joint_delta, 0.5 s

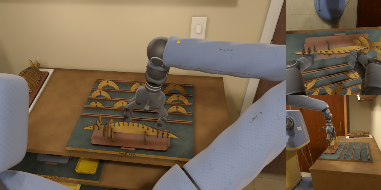R joints 124 48 -113 129 -66 21 89, 595 -173 128, 0 21 -98, 13 97 21, 95, tips 0 -59 176, 15 58 177, -15 58 178. Torso joints 587. Base. Camera -147 -307 905, 75 14 -65, 15 -99 -4

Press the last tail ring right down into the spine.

R501498504504495497505505t500498501i500503501m500500500 B500500501
